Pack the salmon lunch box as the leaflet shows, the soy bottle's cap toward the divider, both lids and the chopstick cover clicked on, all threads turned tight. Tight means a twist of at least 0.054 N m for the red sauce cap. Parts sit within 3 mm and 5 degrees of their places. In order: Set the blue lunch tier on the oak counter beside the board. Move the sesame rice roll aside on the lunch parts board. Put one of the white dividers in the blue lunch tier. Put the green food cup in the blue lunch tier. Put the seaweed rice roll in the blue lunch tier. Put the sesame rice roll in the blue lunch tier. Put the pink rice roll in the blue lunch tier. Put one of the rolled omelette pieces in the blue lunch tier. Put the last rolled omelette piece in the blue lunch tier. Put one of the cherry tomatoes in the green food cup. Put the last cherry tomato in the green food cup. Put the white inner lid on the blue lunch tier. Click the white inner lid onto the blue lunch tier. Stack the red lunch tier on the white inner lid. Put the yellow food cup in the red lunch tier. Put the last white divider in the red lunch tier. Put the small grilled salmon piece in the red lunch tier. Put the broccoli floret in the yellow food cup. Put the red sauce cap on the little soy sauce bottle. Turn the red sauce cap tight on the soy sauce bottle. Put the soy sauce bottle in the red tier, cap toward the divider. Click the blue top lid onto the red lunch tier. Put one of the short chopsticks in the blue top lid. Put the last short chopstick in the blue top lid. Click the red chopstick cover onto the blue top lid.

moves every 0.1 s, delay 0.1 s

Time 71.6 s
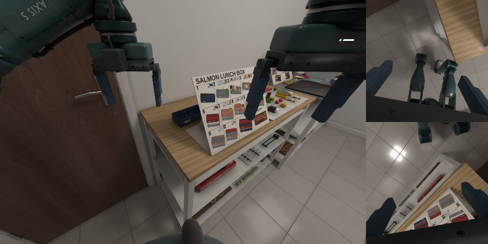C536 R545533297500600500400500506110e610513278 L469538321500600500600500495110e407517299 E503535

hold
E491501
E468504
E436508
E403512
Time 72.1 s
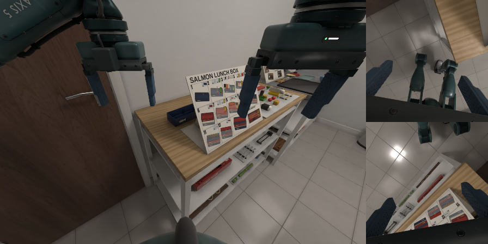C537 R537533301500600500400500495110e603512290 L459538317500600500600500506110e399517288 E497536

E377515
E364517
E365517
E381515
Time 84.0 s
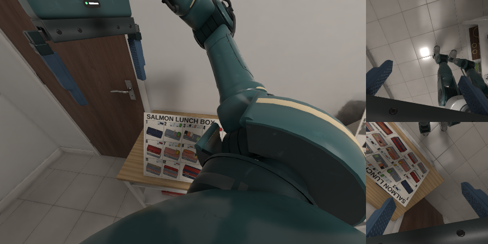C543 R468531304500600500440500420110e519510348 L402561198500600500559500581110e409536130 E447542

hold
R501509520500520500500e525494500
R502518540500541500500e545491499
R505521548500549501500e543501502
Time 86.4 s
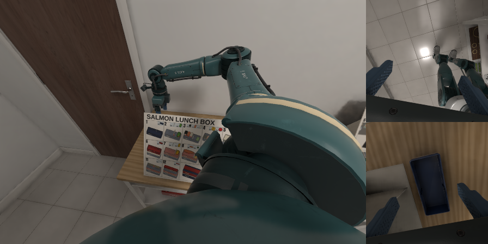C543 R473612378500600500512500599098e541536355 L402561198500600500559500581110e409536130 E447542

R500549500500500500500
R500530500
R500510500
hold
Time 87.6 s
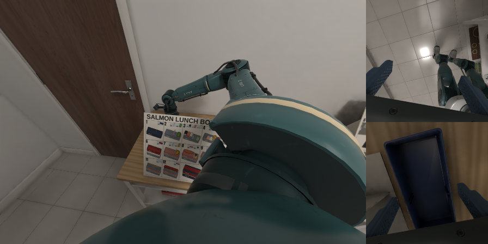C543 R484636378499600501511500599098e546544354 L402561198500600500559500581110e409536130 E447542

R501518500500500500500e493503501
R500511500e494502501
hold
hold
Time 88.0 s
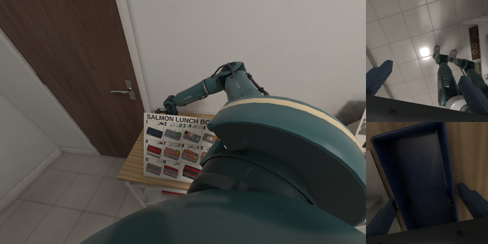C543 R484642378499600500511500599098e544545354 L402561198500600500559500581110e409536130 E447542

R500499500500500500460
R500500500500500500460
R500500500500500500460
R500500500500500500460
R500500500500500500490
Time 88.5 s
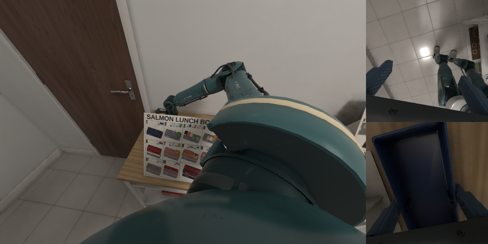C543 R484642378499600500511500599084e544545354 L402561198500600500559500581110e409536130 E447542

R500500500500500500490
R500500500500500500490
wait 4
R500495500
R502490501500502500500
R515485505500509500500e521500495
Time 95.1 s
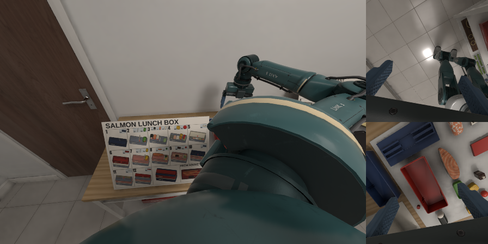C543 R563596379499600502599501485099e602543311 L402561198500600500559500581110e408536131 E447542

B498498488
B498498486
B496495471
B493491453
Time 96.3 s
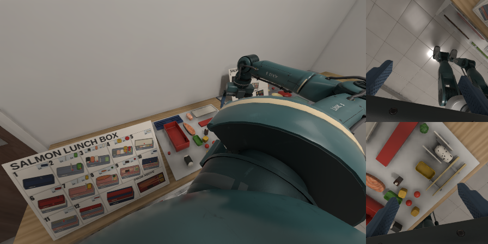C543 R563596379499600502599501485099e600543312 L402561198500600500559500581110e408536130 E447542

hold
hold
hold
hold
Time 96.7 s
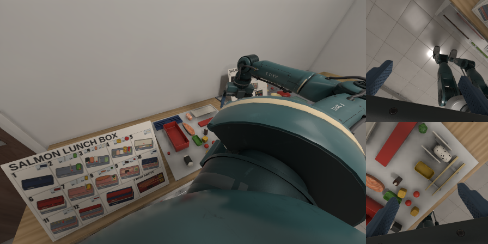C543 R563596379500600502599501485099e600543312 L402561198500600500559500581110e409536130 E447542

hold
R500501500 L500501500
R500505500e500505500 L500505500e500505500
R500511500e500512500 L500511500e500512500
R500517500e500519500 L500518500e500518500
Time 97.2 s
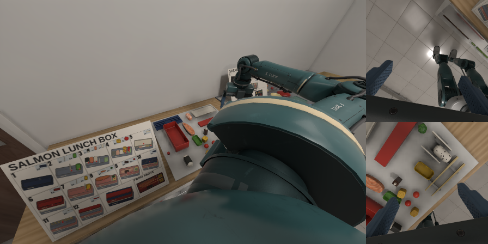C543 R563596379500600502599501485099e600544312 L402561198500600500559500581110e409537130 E447542

R500523500e500521500 L500523500e500522500
R500528500e500522500 L500528500e501524499
R500525500e500521500 L500525500e501523499
R500521500e500521500 L500521500e500521500
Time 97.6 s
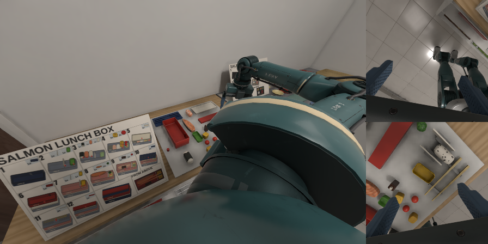C543 R563598379500600502599501485099e600544312 L402563198501600500559500581110e409538130 E447542

R500520500e500521500 L500519500e500520500
R500520500e500520500 L500519500e500520500
R500521500e500520500 L500521500e500521500
R500521500e500521500 L500522500e500521500
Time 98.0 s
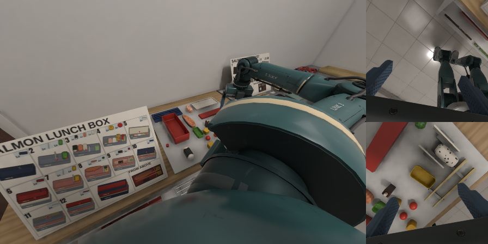C543 R563597379500600502599501485099e600544312 L402563198500600500559500581110e409538130 E447542

R500520500e500521500 L500520500e500520500
R500519500e500520500 L500519500e500519500
R500518500e500519500 L500518500e500519500
R500515500e500519500 L500515500e499518501
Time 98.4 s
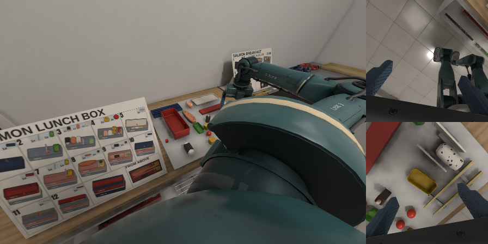C543 R563598379500600502599501485099e600544312 L402563198500600500559500581110e409538130 E447542

R500510500e500516500 L500509500e498514502
hold
R500500500 L500501500
hold
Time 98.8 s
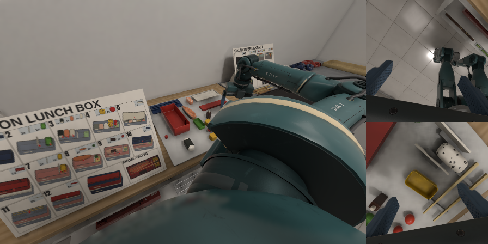C543 R563596379500600502599501485099e600543312 L402561198500600500559500581110e409536130 E447542

hold
hold
R511501506500519500467
R523502511499537500500
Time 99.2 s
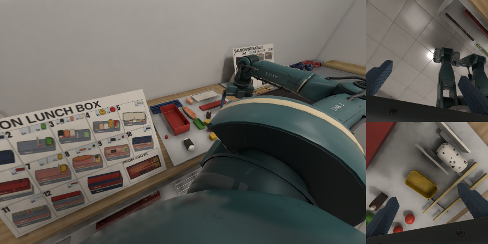C543 R564596379500600502598501482099e600543312 L402561198500600500559500581110e409536130 E447542

R527502513499544501500e500500501
R526503513500544501500e500502502
R525509512500541500500e499503503
R521514511500535500500e499502504
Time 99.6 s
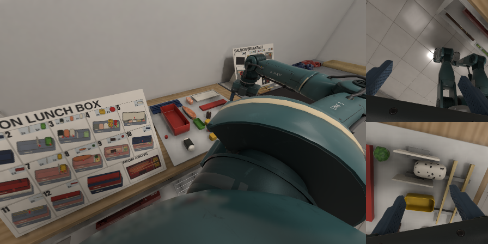C543 R575597385499600501567501426066e600543313 L402561198500600500559500581110e409536130 E447542

R512511506500521500500e500501502
R504504502500507500500e499501500
R501500500
hold
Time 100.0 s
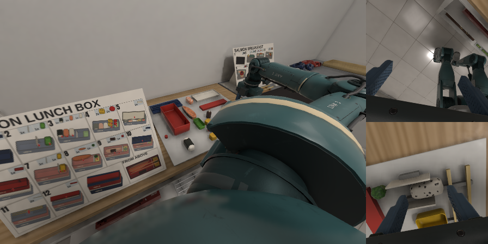C543 R580600387499600501546501411066e600543314 L402561198500600500559500581110e408536130 E447542

R500500500500500500504
hold
hold
hold
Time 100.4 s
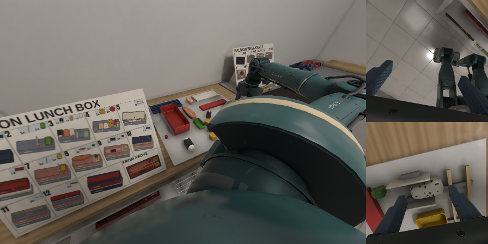C543 R580600387499600501546501411070e600543314 L402561198500600500559500581110e409536130 E447542

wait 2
R499509500500499500500
R498517500
R498518500500499500500
R499514500
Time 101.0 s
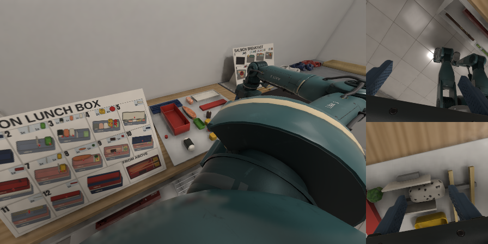C543 R579605387499600501547501412070e599543314 L402561198500600500559500581110e409536130 E447542

R500508500
R500503500
hold
hold
R500500500500500500489
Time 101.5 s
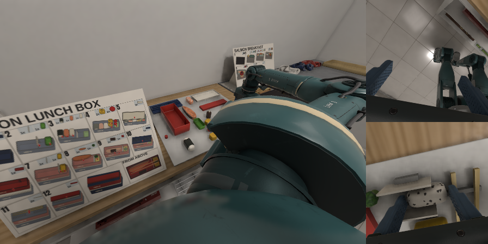C543 R579608387499600501547501412070e599543314 L402561198500600500559500581110e409536130 E447542

hold
hold
hold
hold
hold
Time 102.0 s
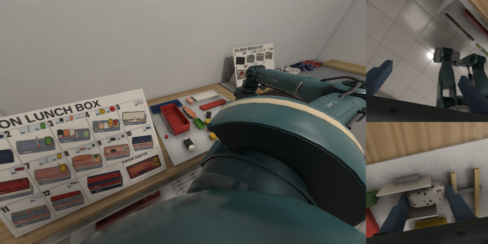C543 R579608387499600501547501412059e599543314 L402561198500600500559500581110e409536130 E447542

R500492500
R500483500
R500474500e501499497
R500471500e501500498
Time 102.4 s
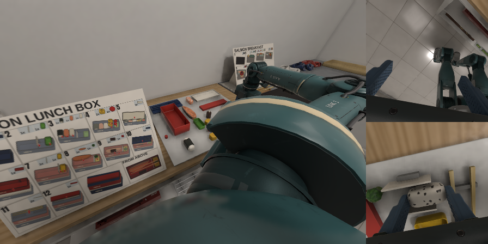C543 R579601387499600501547501412059e600543314 L402561198500600500559500581110e409536130 E447542

R500481500
R500493500
R500499500
hold
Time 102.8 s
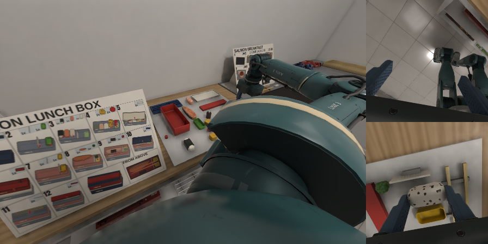C543 R579596387499600501547501412059e600543314 L402561198500600500559500581110e409536130 E447542

R498499500500498500500
R485493503500486500500
R471487507500473500500
R460490509500464499500
R456497510500460499500e487501522
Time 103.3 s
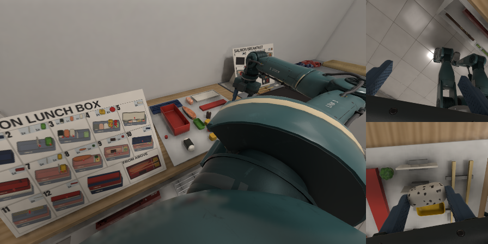C543 R571593389499600501569501428059e597542319 L402561198500600500559500581110e409536130 E447542

R454500510501458500500e484503523
R454500510501458500500e482501524
R454500510500458500500e480500524
R455501510500458500500
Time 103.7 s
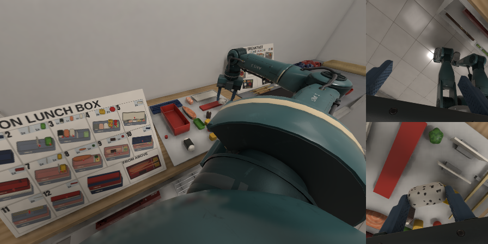C543 R551593393500600501599500483059e589542330 L402561198500600500559500581110e409536130 E447542

R457507510500459500500
R460515509501463501500
R472528506501474501500
R485536503501486500500
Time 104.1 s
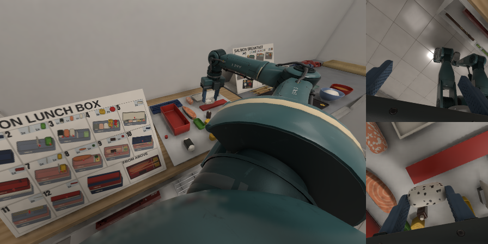C543 R533597397499600501592501539059e580542338 L402561198500600500559500581110e409536130 E447542

R495525501500495500500
R498509501
R500501500
R500501500500500500500
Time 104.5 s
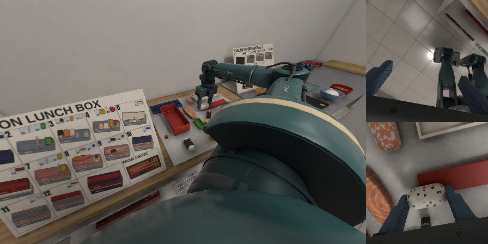C543 R530606398499600501589501547059e578542339 L402561198500600500559500581110e409536130 E447542

R501500500
R505495498
R511490497
R518491494
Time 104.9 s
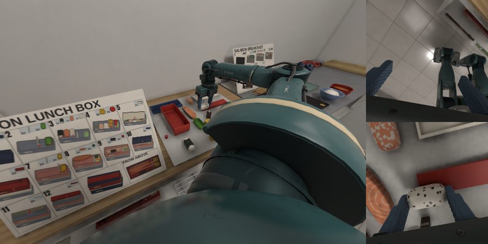C543 R532605397499600500588501547059e580542338 L402561198500600500559500581110e409536130 E447542

R525497492
R528501491
R526503491e517501484
R517509494
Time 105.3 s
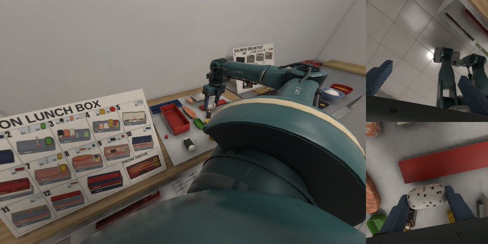C543 R542604394499600501589501546059e587541331 L402561198500600500559500581110e409536130 E447542

R507515498
R502514500
R501508500
R500503500
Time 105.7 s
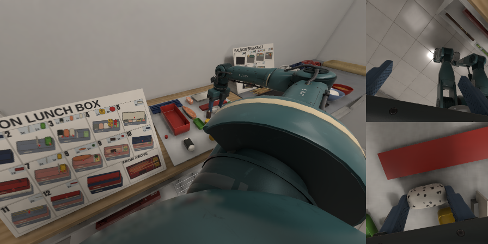C543 R546608393499600500588501547059e588541330 L402561198500600500559500581110e409536130 E447542

R500501500501500500510
hold
R500500500
hold
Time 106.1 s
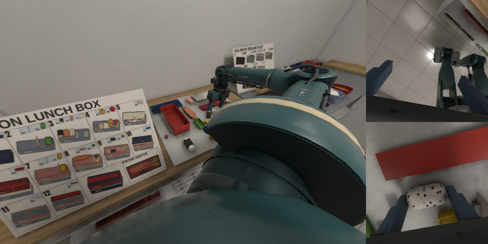C543 R546609393499600501588500547069e588541330 L402561198500600500559500581110e409536130 E447542

hold
hold
R500488500
R502476499
R514473498
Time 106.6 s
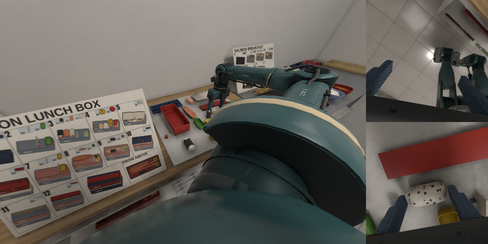C543 R546604392499600501588500547069e589541330 L402561198500600500559500581110e409536130 E447542

R528478497
R539484496e514501483
R543489496500501500460e514503482
R541499496500501500460
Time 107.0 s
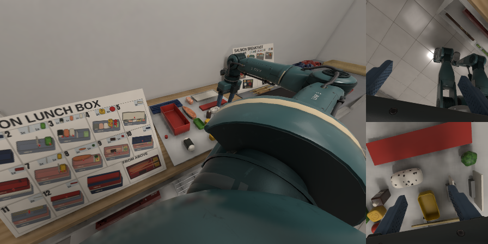C543 R561596391499600501589500546068e594541322 L402561198500600500559500581110e409536130 E447542

R534507497500500500460
R520507498500500499460
R507502499500500499467
R500500500500500500500
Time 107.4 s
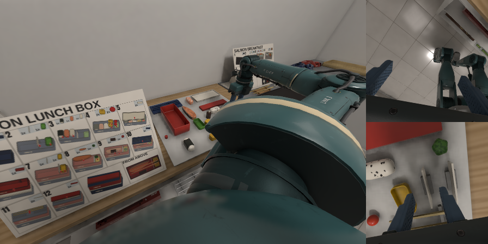C543 R571599390499600501589500546032e597541319 L402561198500600500559500581110e409536130 E447542

hold
hold
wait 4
R499500501
hold
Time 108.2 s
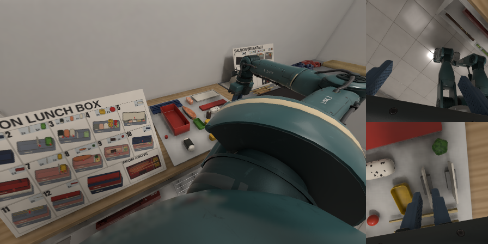C543 R570599390499600501589500546017e597541319 L402561198500600500559500581110e409536130 E447542

hold
hold
R501508499
R501515499500500499500
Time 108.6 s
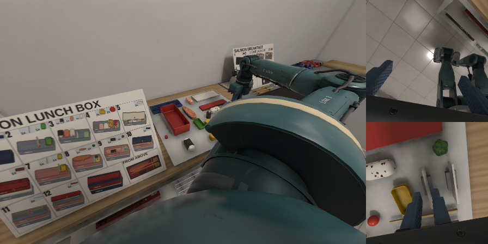C543 R570600390499600501589500546017e597541319 L402561198500600500559500581110e409536130 E447542

R501517499
R500514500
R500508500
hold
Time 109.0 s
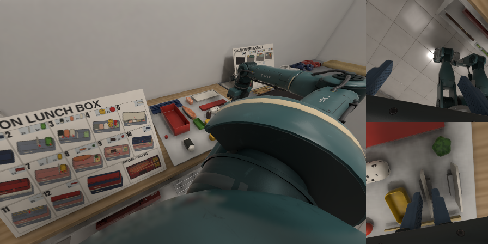C543 R571606390500600501589500546017e596541319 L402561198500600500559500581110e409536130 E447542

hold
R500500500500500500483
hold
hold
hold
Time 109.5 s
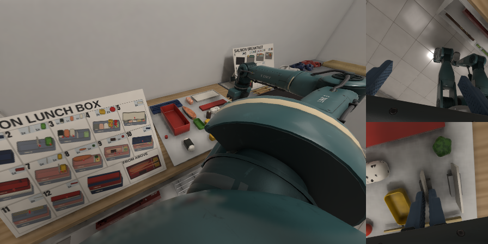C543 R571606390500600501589500546003e596541319 L402561198500600500559500581110e409536130 E447542

hold
hold
R500488500
R498476499500499500500e501501499
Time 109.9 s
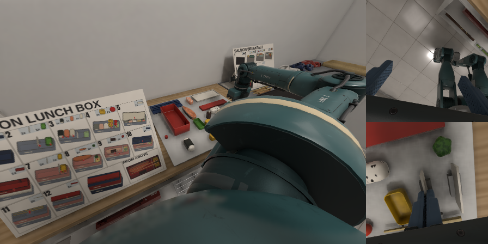C543 R570604390500600501589500546002e597541319 L402561198500600500559500581110e409536130 E447542

R490466498500497500500e500502499
R479463497500494500500
R465475495500490500500
R454490493499487500500
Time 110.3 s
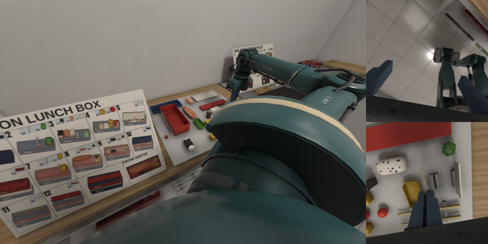C543 R564591389500600502586499551002e596541319 L402561198500600500559500581110e409536130 E447542

R449498493499486500500
R448500493500486500500
R448500492500486500500
R448500492500485500500
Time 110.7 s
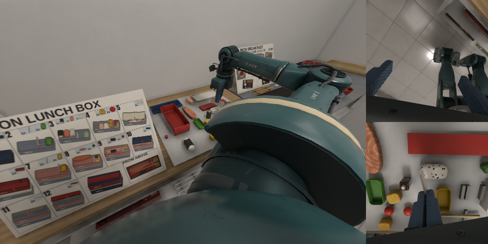C543 R539590385500600501571499570002e589540329 L402561198500600500559500581110e409536130 E447542

R448500492500485500500
R448500492500486501500
R448500493500486501500
R448500493500486500500
